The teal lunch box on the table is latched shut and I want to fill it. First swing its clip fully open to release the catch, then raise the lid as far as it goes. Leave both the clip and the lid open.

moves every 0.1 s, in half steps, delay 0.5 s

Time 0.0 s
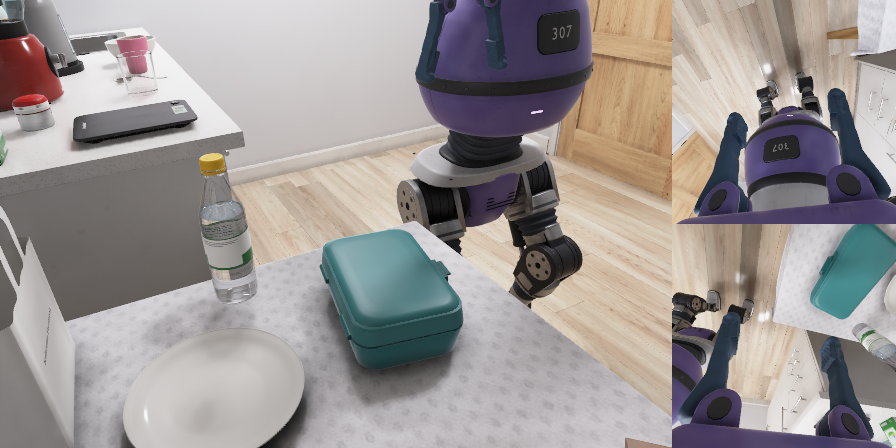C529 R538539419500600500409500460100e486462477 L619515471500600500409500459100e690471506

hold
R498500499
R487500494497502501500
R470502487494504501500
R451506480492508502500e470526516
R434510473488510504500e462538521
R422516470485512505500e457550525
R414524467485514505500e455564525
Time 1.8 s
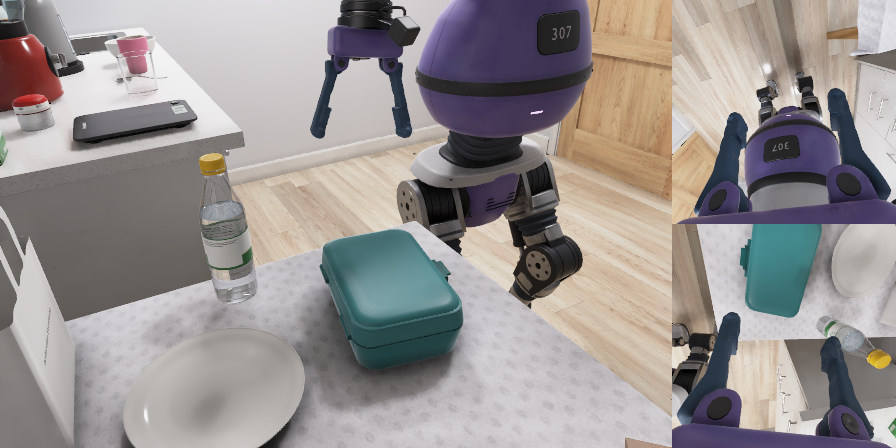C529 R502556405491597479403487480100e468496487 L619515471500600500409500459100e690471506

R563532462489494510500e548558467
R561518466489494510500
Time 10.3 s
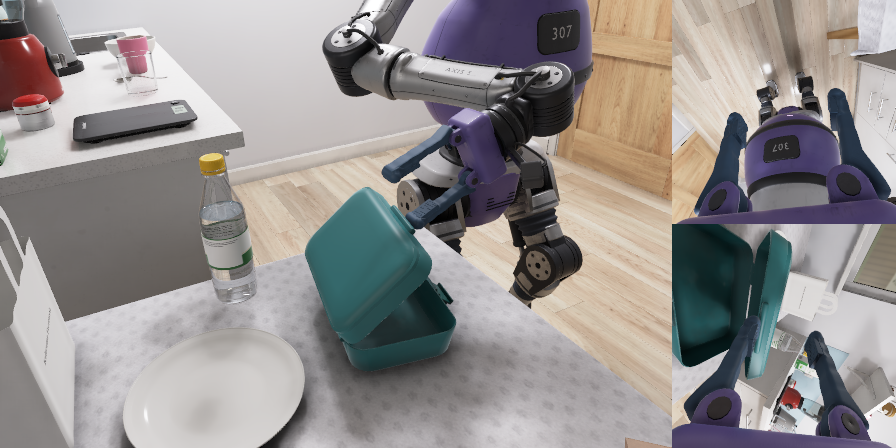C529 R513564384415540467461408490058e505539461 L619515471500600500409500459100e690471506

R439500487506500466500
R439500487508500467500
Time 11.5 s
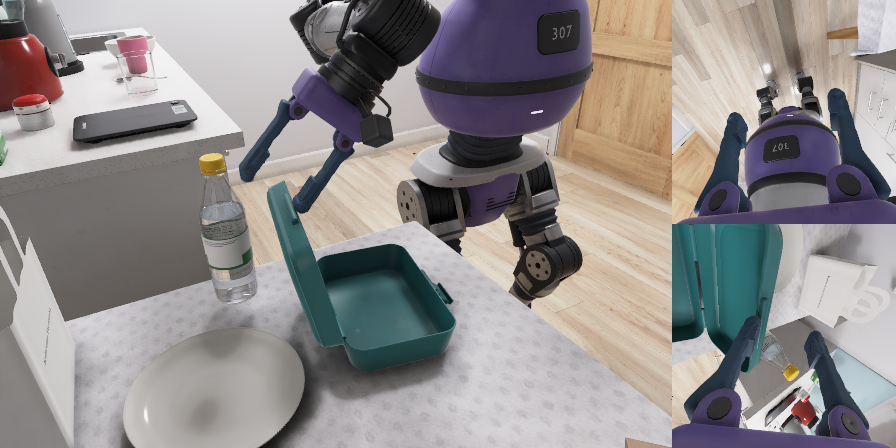C529 R477557376437576484426435482058e494526462 L619515471500600500409500459100e690471506

R513470502
R533462508500500500539
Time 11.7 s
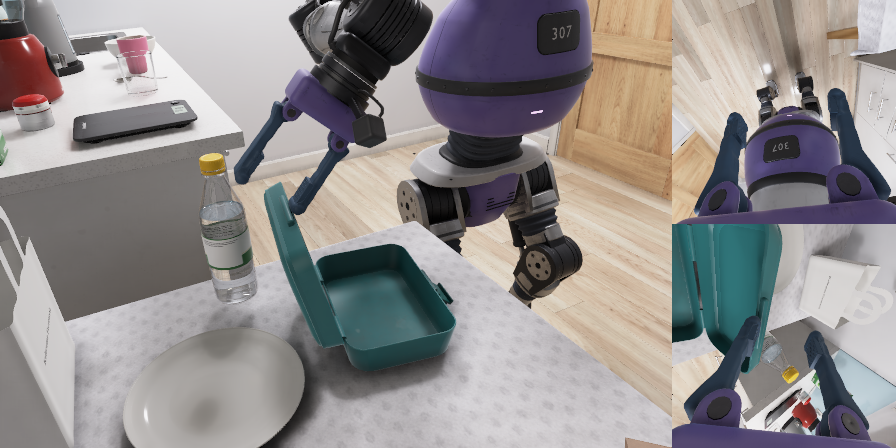C529 R476558376437576484426435482058e493526462 L619515471500600500409500459100e690471506

R556458513
R571460516
R583464519e516494487
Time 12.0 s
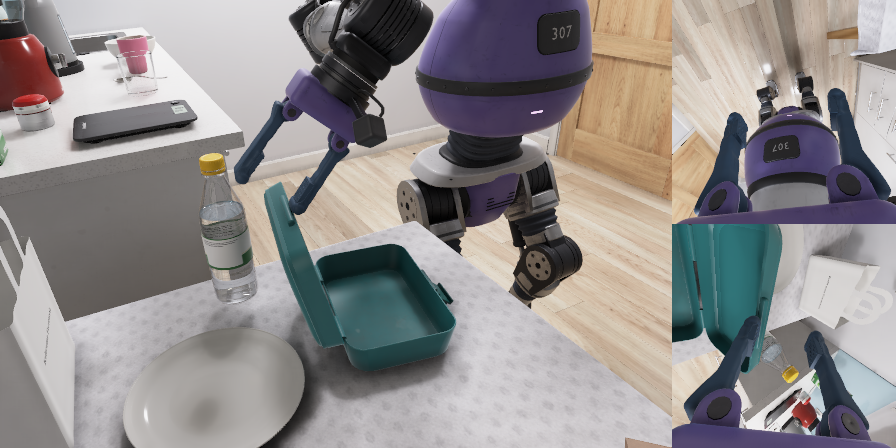C529 R476557376437576484426435482058e493526462 L619515471500600500409500459100e690471506

R587466521e520494484
R579472518500500500500e510474485
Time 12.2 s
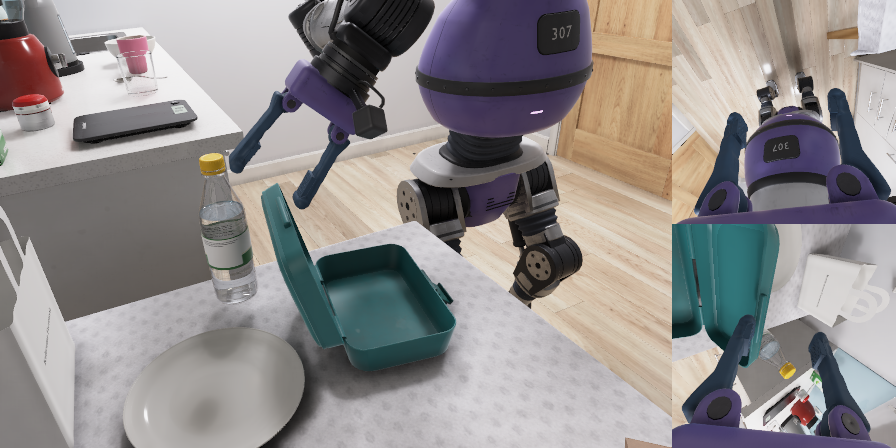C529 R477554376437576485426435482071e494525462 L619515471500600500409500459100e690471506

R562480515e498448484
R537488510e495452489
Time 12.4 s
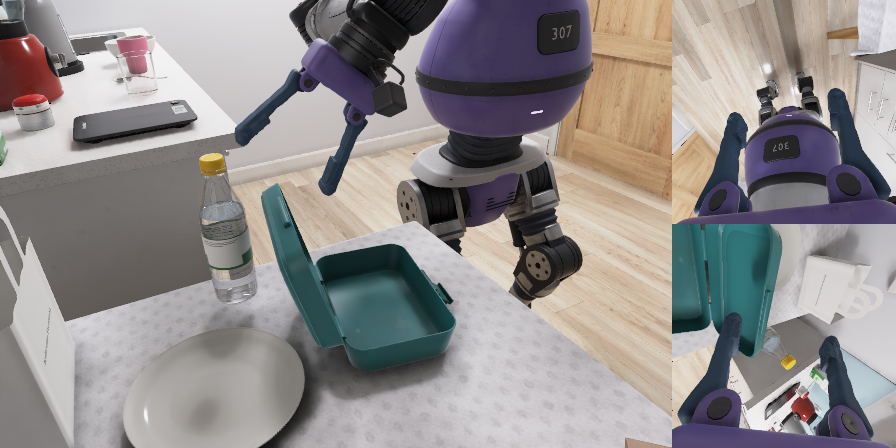C529 R483549378437576484426435482100e494524461 L619515471500600500409500459100e690471506

R520496506e496470495
R508500503e499488497
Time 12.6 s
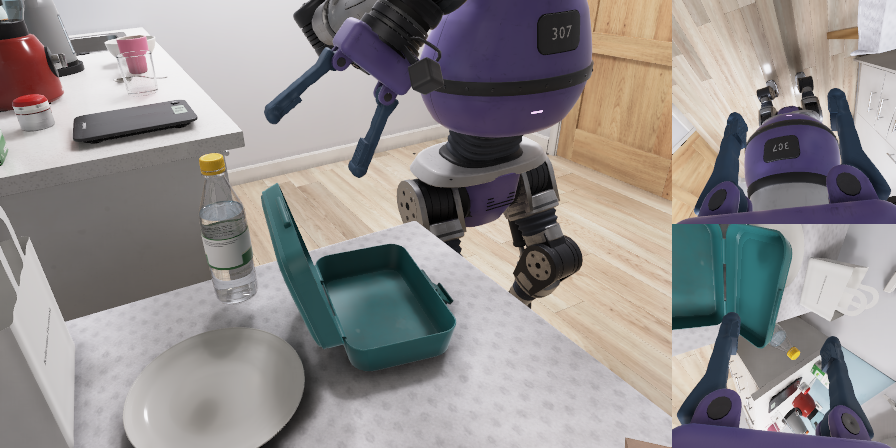C529 R492545380437576484426435482100e496524460 L619515471500600500409500459100e690471506

Re498492499
hold
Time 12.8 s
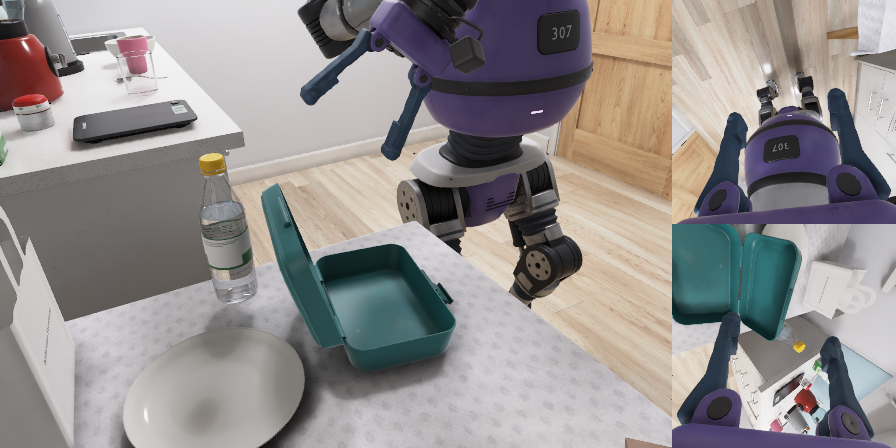C529 R501542382437576484426435482100e497522458 L619515471500600500409500459100e690471506

hold
hold
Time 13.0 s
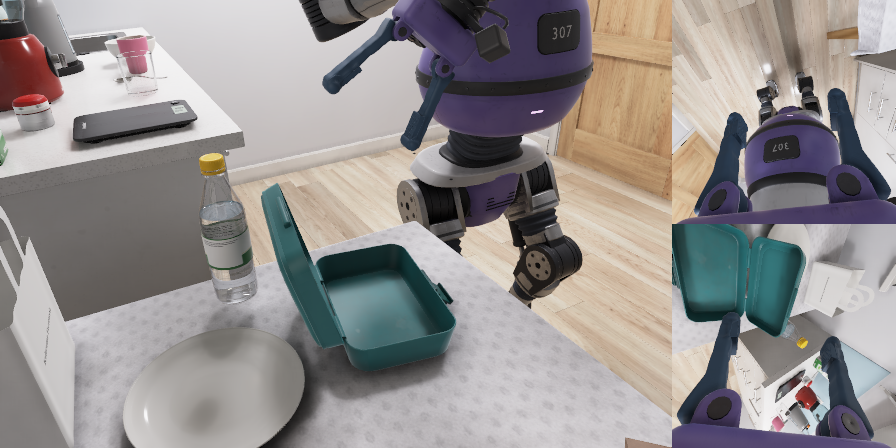C529 R506540383437576484426435482100e497516457 L619515471500600500409500459100e690471506

hold
hold
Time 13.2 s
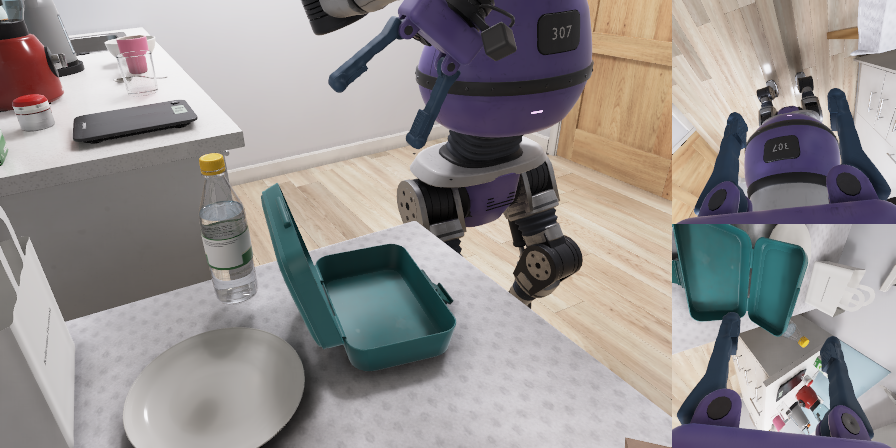C529 R507540384437576484426435482100e496515457 L619515471500600500409500459100e690471506

hold
hold
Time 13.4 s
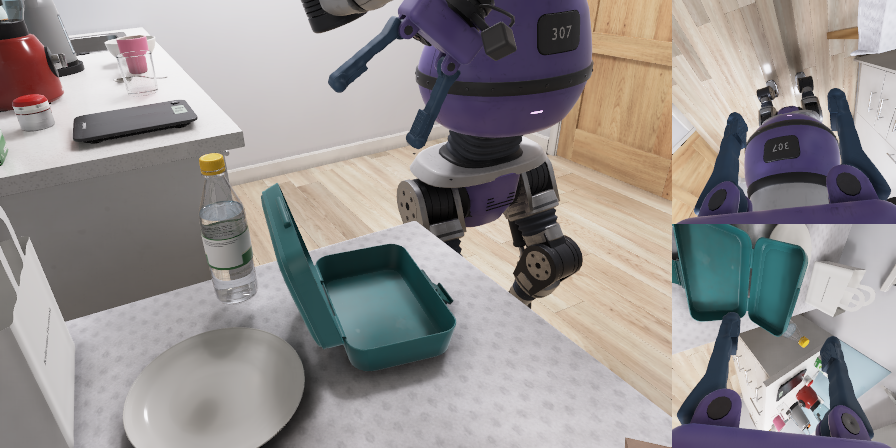C529 R507540384437576484426435482100e496514457 L619515471500600500409500459100e690472506

hold
hold
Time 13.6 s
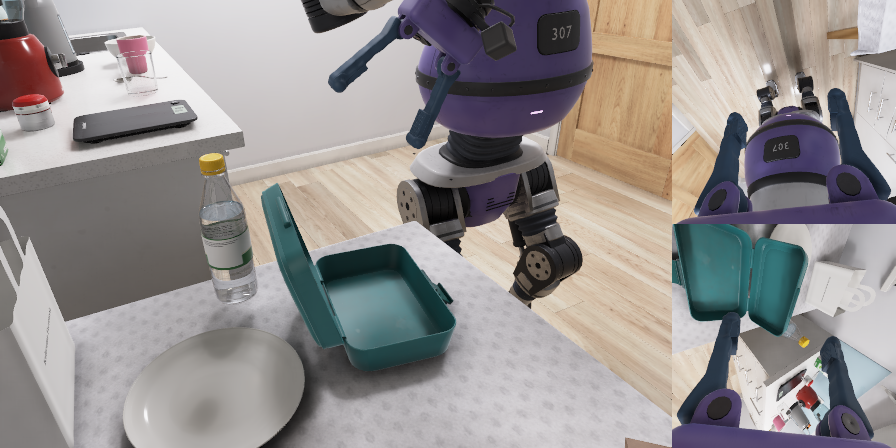C529 R507540384437576484426435482100e496514457 L619515471500600500409500459100e690471506

hold
hold
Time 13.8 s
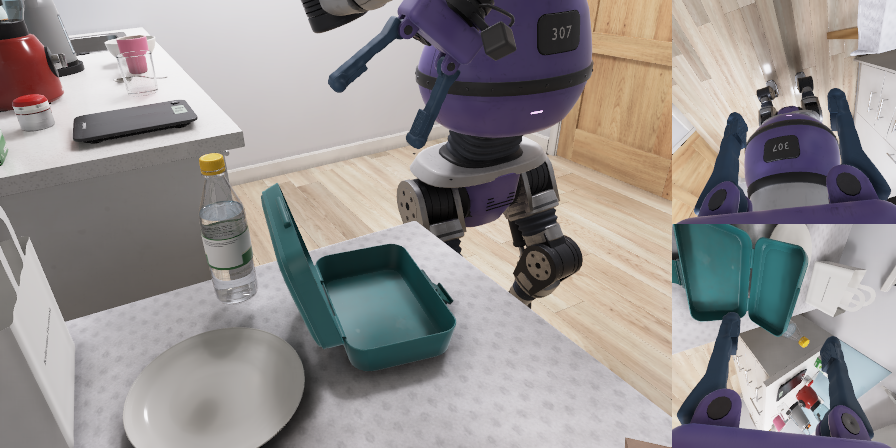C529 R507540384437576484426435482100e496514457 L619515471500600500409500459100e690471506

hold
hold
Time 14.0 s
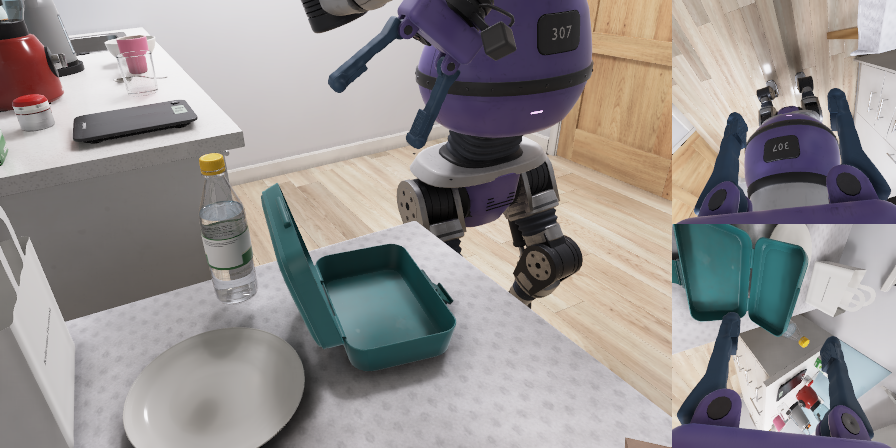C529 R507540384437576484426435482100e496514457 L619515471500600500409500459100e690471506

hold
hold
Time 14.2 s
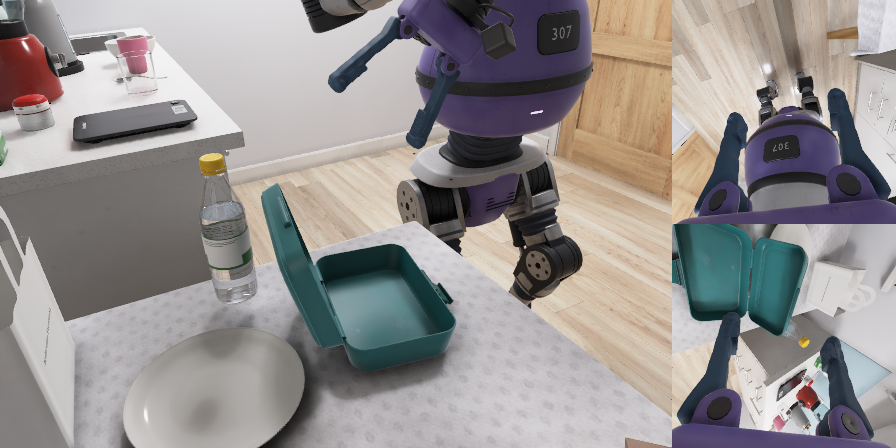C529 R507540384437576484426435482100e496514457 L619515471500600500409500459100e690471506

done
